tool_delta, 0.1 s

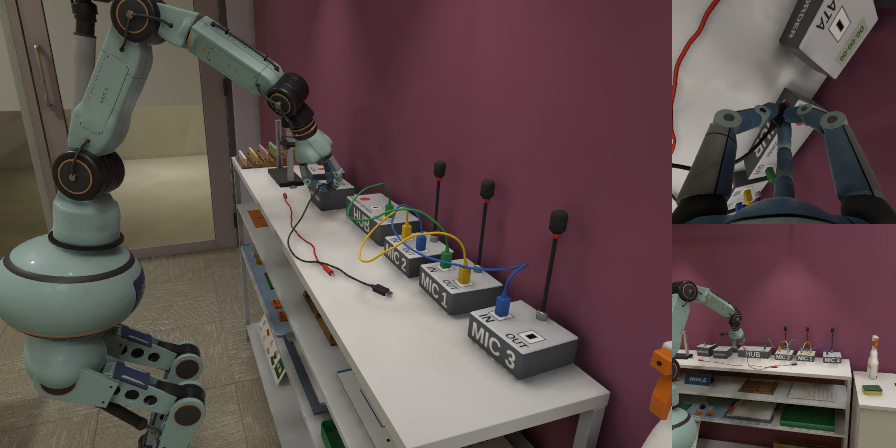R -16 323 1154, 35 88 31, 85 -44 29, 11, tips 0 -16 146, 7 4 143, -14 9 146. Base. Camera 424, 0 35 94, 100 0 0

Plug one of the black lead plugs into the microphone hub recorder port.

R489510497508488490489t500505497i500500500m505492496 B500500500
